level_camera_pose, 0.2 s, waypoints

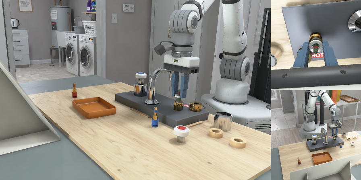R 148 218 804, 1 100 0, -60 0 80, 26. Camera 1117, 1 26 97, 100 -3 0
R537555451501600500440500580026

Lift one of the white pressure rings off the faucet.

R537546451501600500439500579000
